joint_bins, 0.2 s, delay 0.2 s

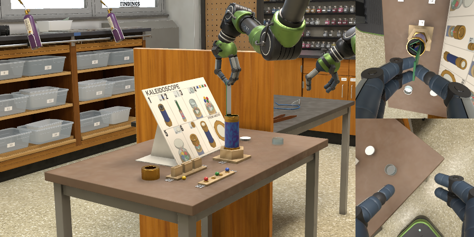R joints 48 -17 122 49 -83 73, 409 -429 238, 46 -29 -84, -61 -79 -7, 58, tips 0 -38 146, 12 37 146, -12 37 146. L joints -34 32 77 -19 -83 -145, 593 -95 286, -13 -1 -99, 99 5 -13, 0, tips 0 7 144, 12 -7 146, -12 -6 146. Torso joints 815. Base. Camera -581 1553 540, 64 -74 -19, -76 -65 -2

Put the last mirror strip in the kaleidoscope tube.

128 128 128 128 128 128 118 128 128 128 128 128 128 128 128 128 128 126 124 128 133 130 0 128 128 128 128 128 128 128 128 128 128 128 128 128
